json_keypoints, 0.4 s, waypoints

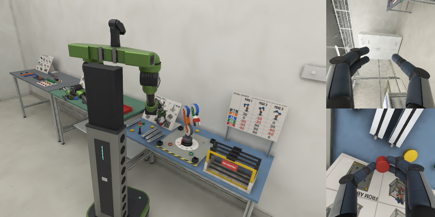R 608 -144 847, 0 0 -100, -22 97 0, 19, tips 0 -16 144, 12 20 146, -12 20 147. L 181 661 1175, 22 97 -7, -2 -7 -100, 49, tips 0 34 146, 12 -33 146, -12 -32 146. Base. Camera -1109 -723 1842, 86 29 -41, 34 -94 6
{"right": {"points": [608.5, -144.1, 967.3, 612.8, -162.9, 847.3, 604.1, -125.1, 847.3], "thumb": [0.0, -16.0, 143.9], "index": [11.5, 19.7, 146.1], "middle": [-11.5, 20.2, 146.6]}, "left": {"points": [154.4, 544.3, 1183.9, 180.1, 658.6, 1140.5, 181.4, 663.5, 1209.7], "thumb": [0.0, 34.0, 145.8], "index": [11.5, -32.5, 146.4], "middle": [-11.5, -32.5, 146.4]}, "base": [0.0, 0.0, 0.000]}

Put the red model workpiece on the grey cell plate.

{"right": {"points": [489.6, -259.2, 981.1, 484.8, -269.8, 861.0, 486.1, -245.5, 861.3], "thumb": [0.0, 13.5, 127.3], "index": [11.5, -5.6, 134.8], "middle": [-11.5, -7.8, 133.6]}, "left": {"points": [153.8, 543.6, 1184.4, 179.6, 657.9, 1141.0, 180.8, 662.8, 1210.1], "thumb": [0.0, 33.8, 145.4], "index": [11.5, -32.8, 146.4], "middle": [-11.5, -32.8, 146.5]}}
